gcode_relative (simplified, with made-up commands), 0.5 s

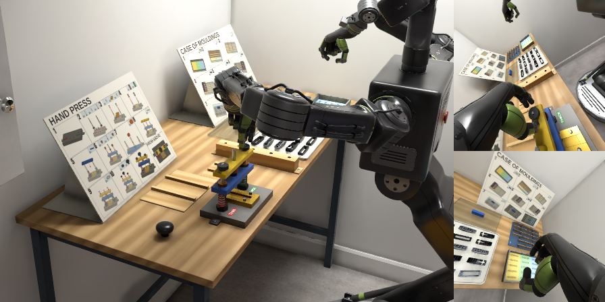R 344 -423 233, 0 1 -100, 94 -34 0, 15, tips 17 26 106, 17 68 108, 7 44 74, -10 40 66, -21 39 60. L 401 177 167, 1 1 -100, -15 99 1, 35, tips 15 -22 124, 24 -72 125, 7 -71 125, -10 -40 65, -22 -40 58. Base. Camera -175 1501 828, 39 -81 -43, -90 -44 2

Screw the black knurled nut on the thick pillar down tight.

T1 G91 G1 X-0.4 Y0.3 Z0.3 A0.0 B0.0 C0.0 S14.7
T2 G91 G1 X-1.1 Y-0.3 Z-0.2 A-0.2 B-0.1 C36.3 S35.0
T2 M100 (ring) 0.0 -0.2 1.3
T2 M100 (little) 0.5 1.3 1.9
